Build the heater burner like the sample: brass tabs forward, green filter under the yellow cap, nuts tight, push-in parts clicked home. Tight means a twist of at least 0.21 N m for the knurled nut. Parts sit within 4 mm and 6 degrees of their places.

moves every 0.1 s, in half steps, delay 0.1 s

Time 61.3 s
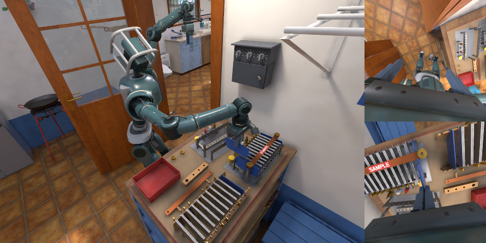C535 R551649409499600499424498435002e479606397 L503561557501600501515500401110e443542583

R526506601
R525506602501504499500
R525506602501504499500
R528506602500504500500e545492551
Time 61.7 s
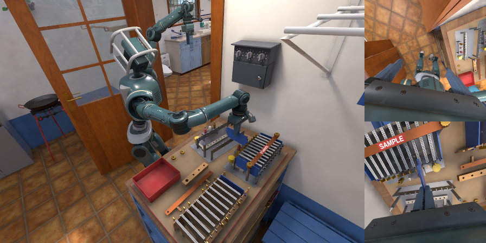C535 R555651429500600499422499438002e486606403 L503561558501600501515500401110e443542583

R528506602500506500500e545488557
R526506601
R526506601501504499500
R525506596501504501500
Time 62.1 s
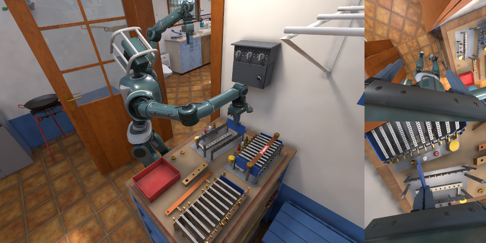C535 R561652454500600499419499441002e498605419 L503561558501600501515500401110e443542583

R522504588500504500500
R518504567
R513502544501502499500
R506500520
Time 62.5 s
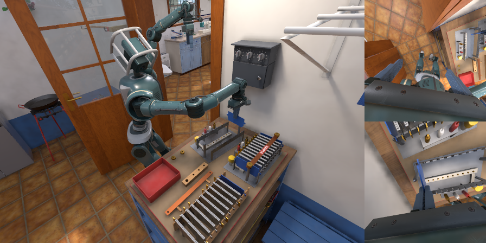C535 R566653471499600499418499443002e504605431 L503561558501600501515500401110e443542583

hold
R500500500
hold
R500504500
R501520499
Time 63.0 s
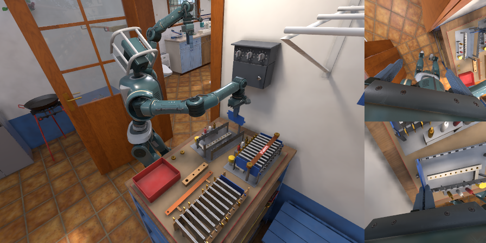C535 R566653473500600500418500443002e504605432 L503561558501600501515500401110e443542583

R501540496499502501500
R501556496
R501564499
R500556500
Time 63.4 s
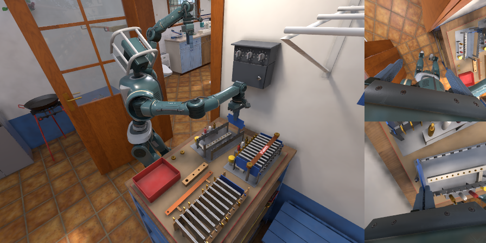C535 R566663472499600499417499444002e504610431 L503561558501600500515500401110e443542583

R500540500
R500528500
R500520500
R500512500
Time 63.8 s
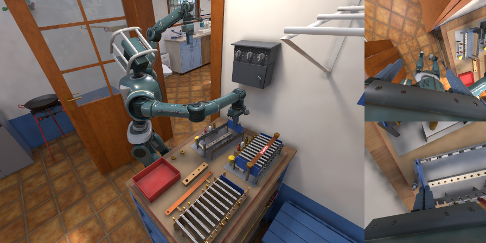C535 R566672473499600499417499444002e504614431 L503561558501600500515500401110e443542583

hold
hold
R500500500500500500510
hold
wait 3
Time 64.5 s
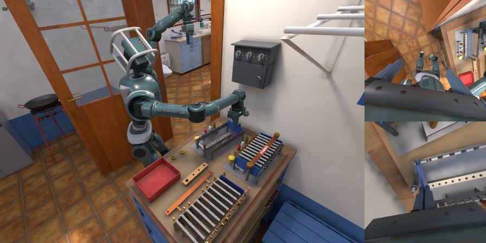C535 R566673473499600499417499444002e504614431 L503561558501600500515500401110e443542583

hold
hold
hold
hold
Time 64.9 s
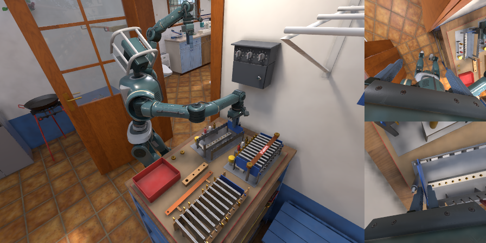C535 R566673473499600499417499444012e504614431 L503561558501600500515500401110e443542583

hold
hold
hold
R500476500
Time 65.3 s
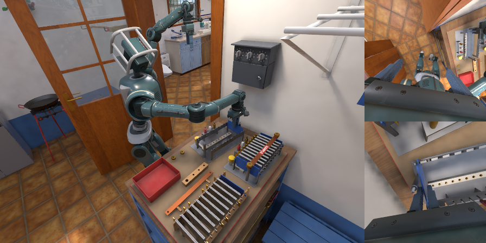C535 R566673473499600499417499444012e504614431 L503561558501600500515500401110e443542583

R499450499
R496424493
R493412482500498500507
R482434450
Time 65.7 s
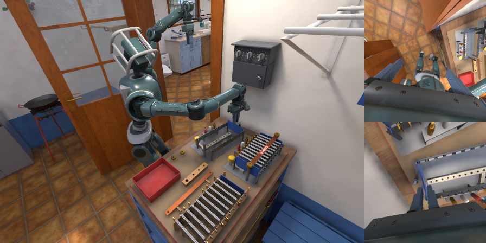C535 R566658471499600499417499444013e503607430 L503561558501600500515500401110e443542583

R471470419500496500500
R467498398500496500500
R465512397501496499500
R464520398500496500500
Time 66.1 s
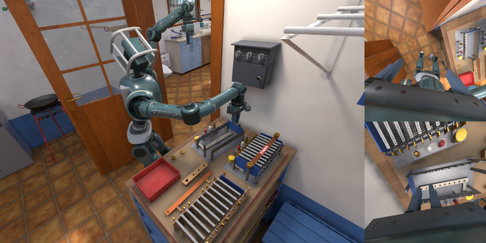C535 R560655453500600499419499442019e497606417 L503561557500600500515500401110e443542583

R467518398500496500500
R467518398500496500500
R464518398500496500500
R464518398501496501500e445500453
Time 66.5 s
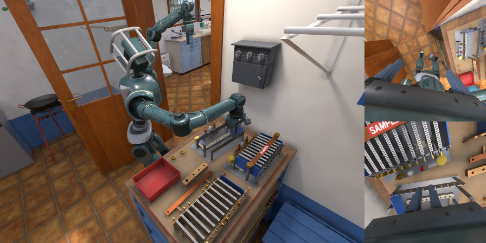C535 R553659431501600499421500439019e485609402 L503561558500600500515500401110e443542583

R467516398501496501500e445502459
R467516398500496500500
R467518398500496500500
R465518399500496500500
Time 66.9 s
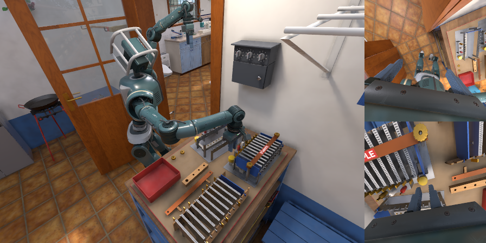C535 R546662408500600500423500437019e473611392 L503561558501600500515500401110e443543583

R465518399500496500500
R465516397499496499500
R467516398499496499500
R468516402500496500500
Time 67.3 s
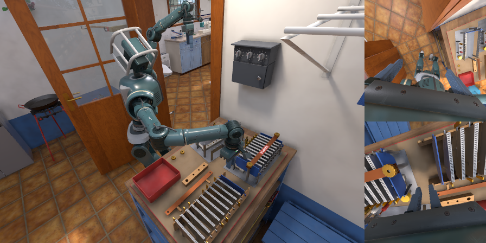C535 R537666382501600500425500434019e462613386 L503561558501600500515500401110e443543583

R471514414500496500500
R476512433
R485508453
R494504477
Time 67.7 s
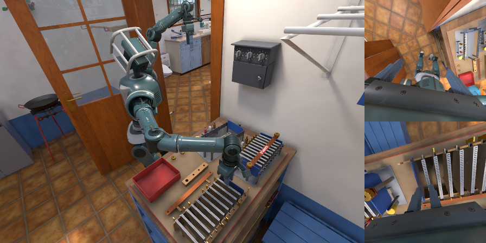C535 R532669367500600500426501432019e459614385 L503561558501600500515500401110e443543583

R499500493500498500500
R500500500
hold
hold
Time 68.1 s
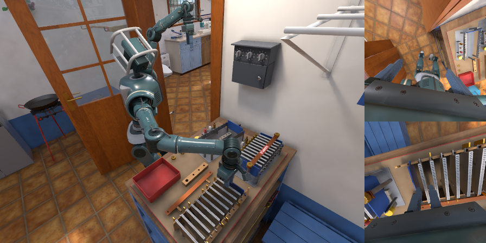C535 R532669366501600500427501432019e459614385 L503561558501600500515500401110e443543583

hold
hold
hold
hold
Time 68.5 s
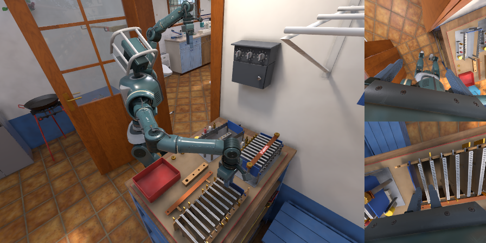C535 R532669366500600500427501432019e459614385 L503561558501600500515500401110e443543583

hold
hold
hold
hold
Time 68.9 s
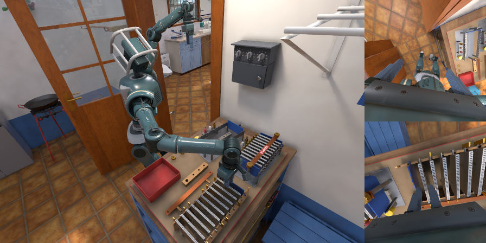C535 R532669366500600500427501432019e459614385 L503561558501600501515500401110e443543583

hold
hold
hold
hold
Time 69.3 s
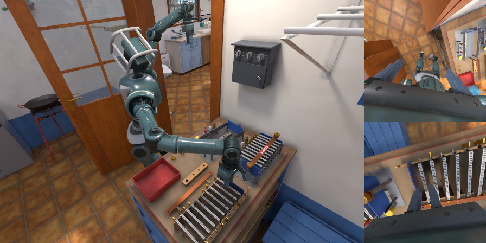C535 R532669366500600500427501432019e459614385 L503561558501600501515500401110e443543583

hold
hold
hold
hold
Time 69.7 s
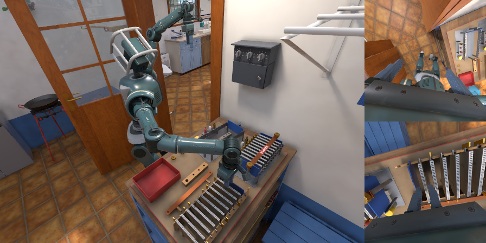C535 R532669366500600500427501432019e459614385 L503561558501600501515500401110e443543583

hold
hold
hold
hold
